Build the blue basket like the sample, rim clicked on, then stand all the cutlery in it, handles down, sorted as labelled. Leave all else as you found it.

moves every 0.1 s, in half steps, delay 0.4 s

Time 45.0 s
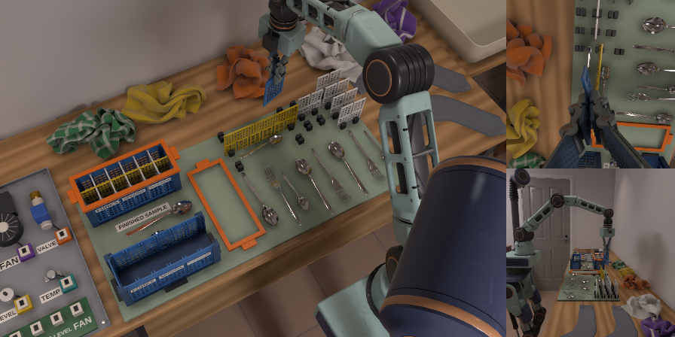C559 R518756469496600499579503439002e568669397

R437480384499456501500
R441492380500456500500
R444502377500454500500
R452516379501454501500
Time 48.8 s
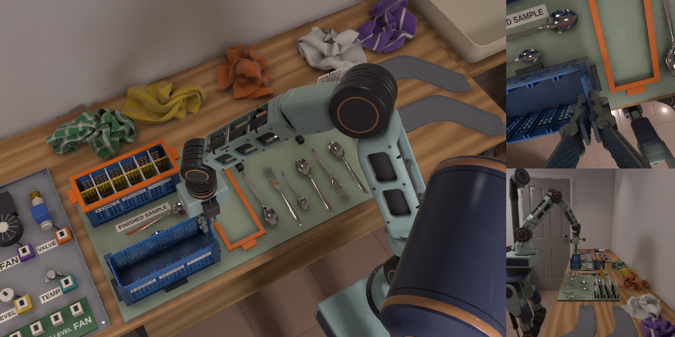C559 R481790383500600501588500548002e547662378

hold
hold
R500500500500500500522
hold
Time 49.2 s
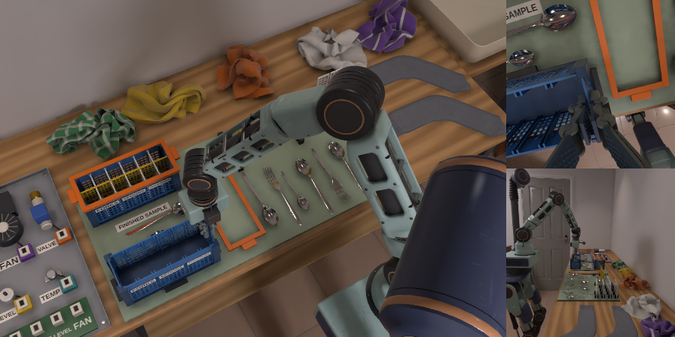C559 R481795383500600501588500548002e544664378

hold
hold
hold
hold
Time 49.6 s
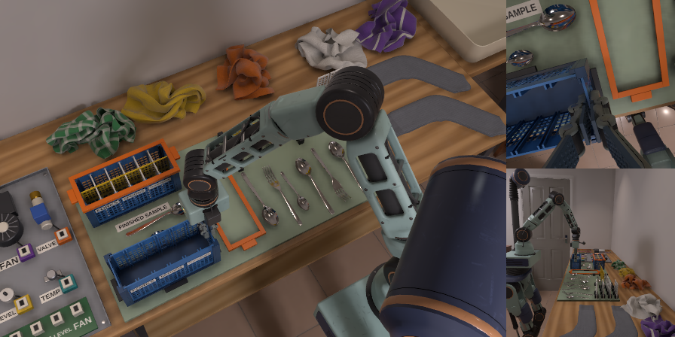C559 R481795383499600501588500548012e544664377

R500492500
R500476500
R502454504500502500500
R502432513500506500500
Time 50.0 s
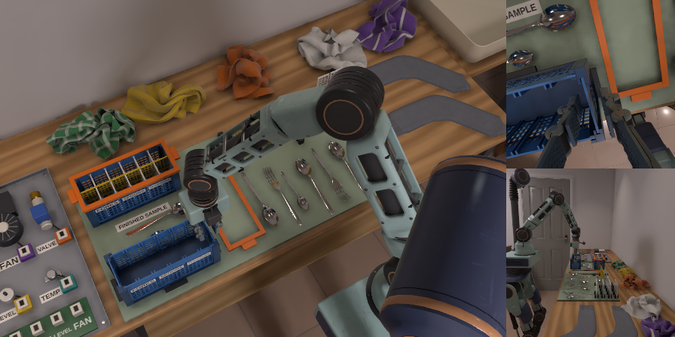C559 R481795383499600501588500548028e544664378

R512440540497516500500
R526470582497534500500
R539496613497546500500
R544504625497550500500
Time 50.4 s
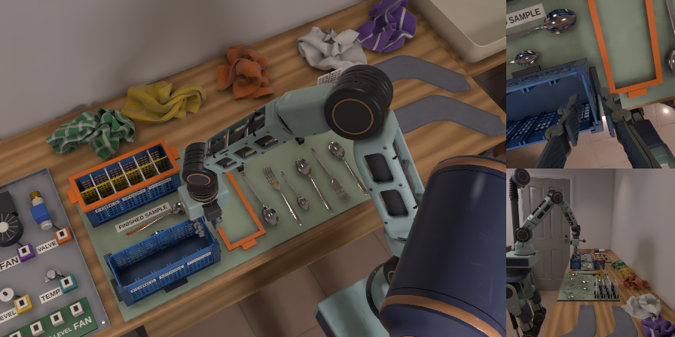C559 R482785384499600501589500546028e549660375

R549504628497552500500
R553504623499552499500
R559506620499550499500
R565504620500550500500
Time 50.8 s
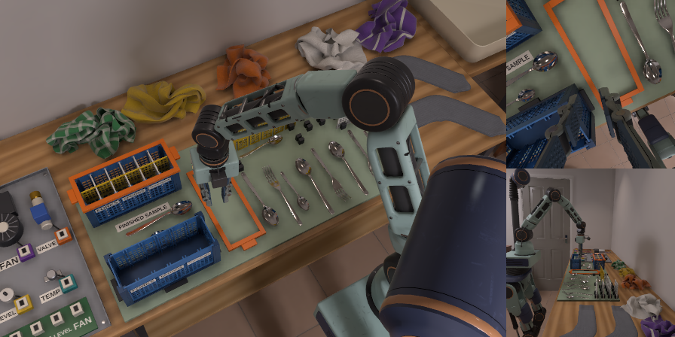C559 R489782406499600499599501517028e556660381

R570506619501548499500
R571504612501546499500
R575506611501546499500
R582506609503546500500
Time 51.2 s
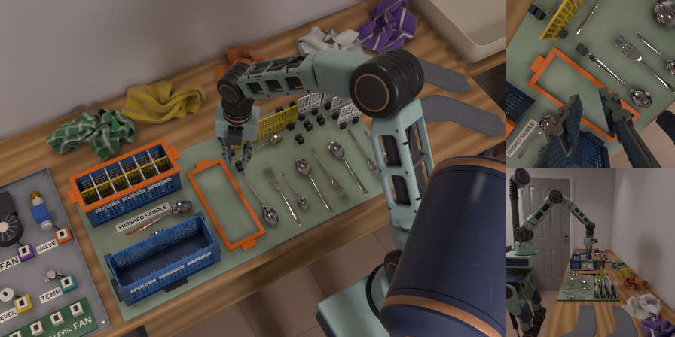C559 R502783433498600497598501478028e561664390

R585506603501546499500
R588504600503544497500
R589504596503544497500
R584504586504540498500
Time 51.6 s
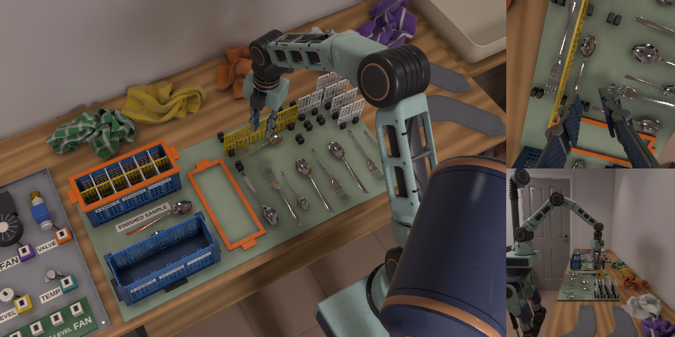C559 R519784457498600498584501446028e566670398

R572504573504532498500
R560502559501526499500
R541502542501520499500
R530502527501514499500
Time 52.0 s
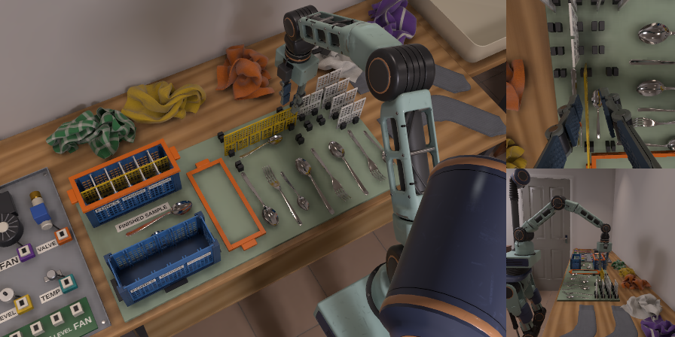C559 R538784478499600499562500422028e572677406

R515500513
hold
hold
hold
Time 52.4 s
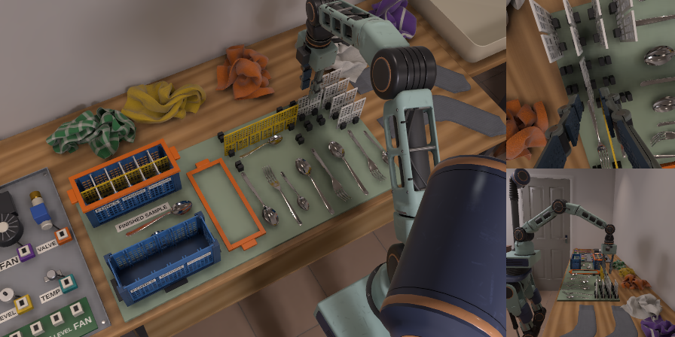C559 R549785488500600500549500413028e575683410

hold
R500512500
R500524500
R500538500
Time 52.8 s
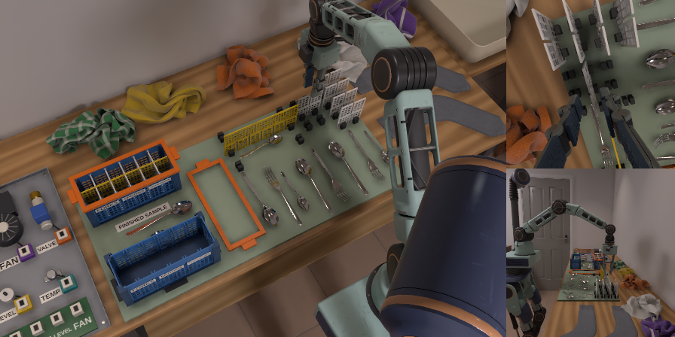C559 R549785488500600500548500412028e575683410

R500544500501500499500
R501538499
R500524500
hold
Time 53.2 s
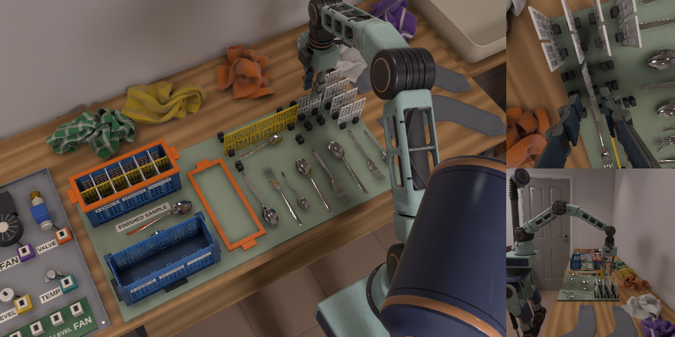C559 R549789488500600500548500413028e575685412

hold
hold
R500500500
R500500500500500500472
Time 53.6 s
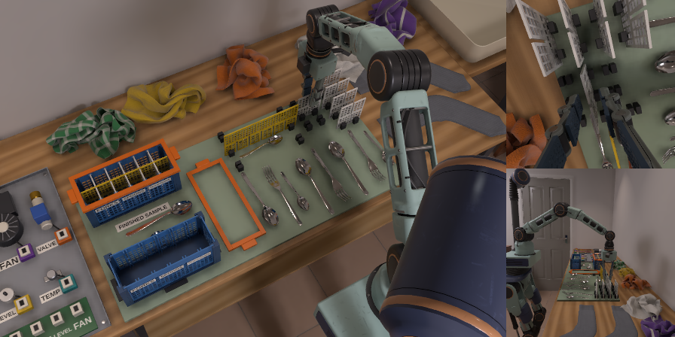C559 R550796488500600501548500413028e574688413

hold
hold
hold
hold
hold
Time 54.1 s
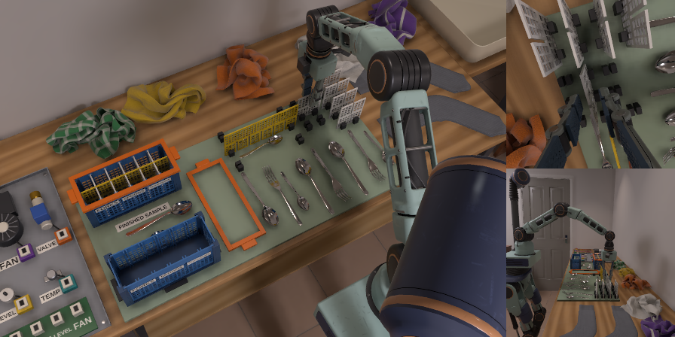C559 R549795488500600501548500413019e574687413

hold
hold
R500498500
R500484500
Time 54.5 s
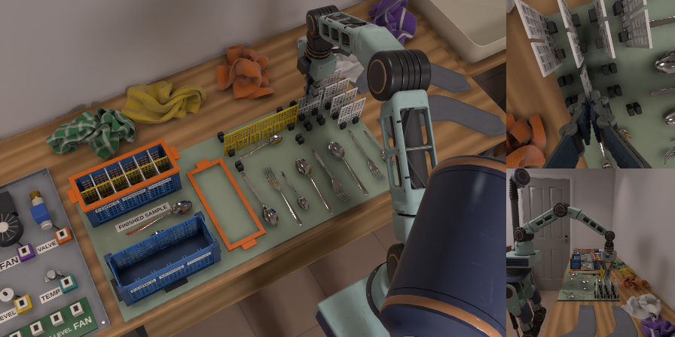C559 R549795488500600501548500413002e574687413

R500464500
R500438500
R500420500
R500414500
R499416499
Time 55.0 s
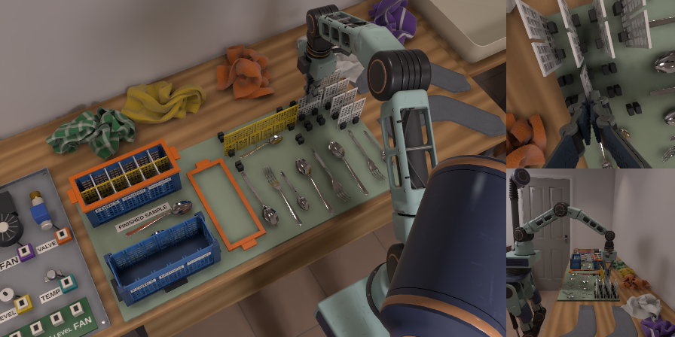C559 R549793488500600501548501413002e574686412

R491420492499498499500
R479428478499492499500
R452454446499482501500
R429482415497472500500
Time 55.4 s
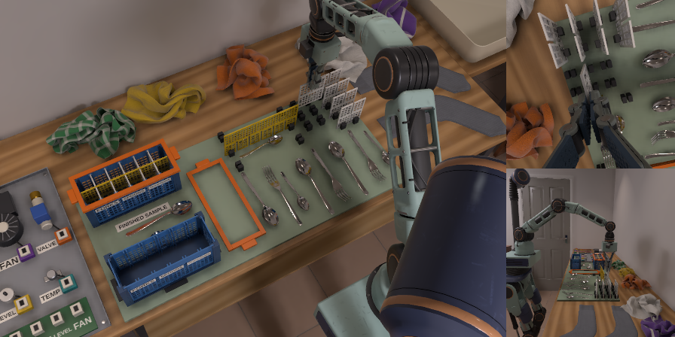C559 R550776488500600501548501412002e575679407

R417498401499466499500
R411500396497464500500
R411500396497464500500
R412500397497464500500
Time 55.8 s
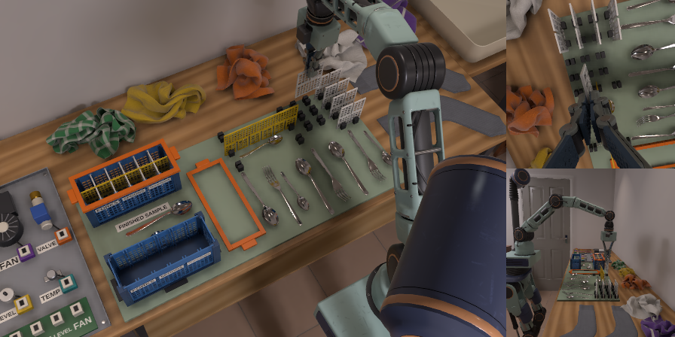C559 R542763480500600501556500417002e573670399

R412500397497466500500
R414498398497466500500
R414498396497464500500
R411500396499464501500
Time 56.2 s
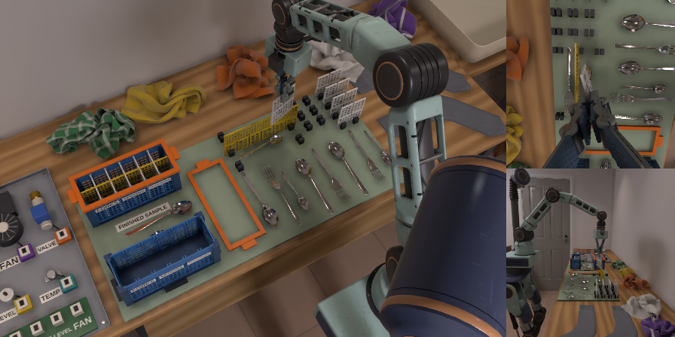C559 R523763457501600500577499436002e568662389

R412500397499464501500
R412500397499464501500e462496471
R411500396499464501500
R412500397500464500500
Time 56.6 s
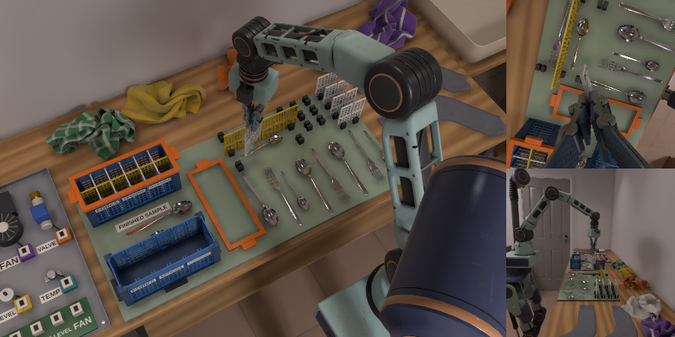C559 R503763434501600499591498459002e562658381

R412498397500464500500
R411498396499464501500
R411500396499464501500
R411500396500464503500
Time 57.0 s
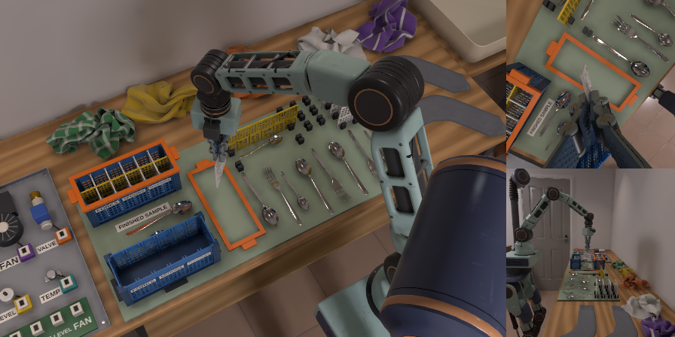C559 R484763412501600500599499485002e553658376

R411500396500464503500
R415498400500464503500
R418498405500466503500
R426500412500468503500
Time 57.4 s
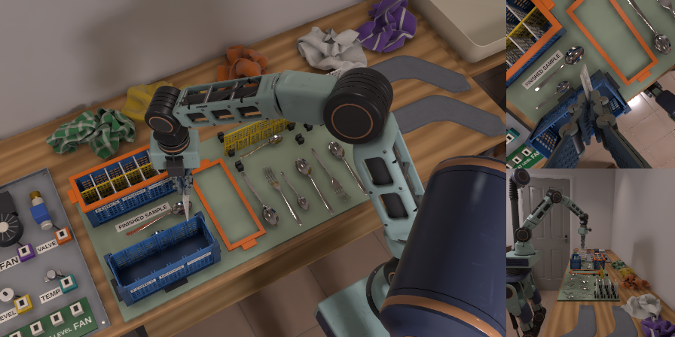C559 R464763389501600500599499513002e542662372

R444510434500476503500
R461518454500484503500
R479522476499492501500
R493520493
